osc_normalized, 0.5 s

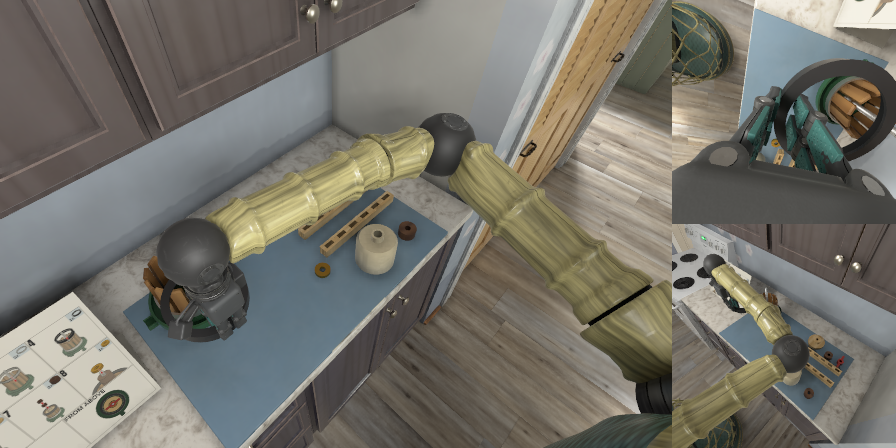R 674 101 293, 9 -1 -100, 100 -2 9, 19. Base. Camera 336 187 923, 42 -46 -78, -74 -68 0

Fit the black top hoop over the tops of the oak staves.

[0.592, 0.143, 0.106, -0.007, -0.411, 0.000, 1.00, 0.000, 0.000, 0.000]
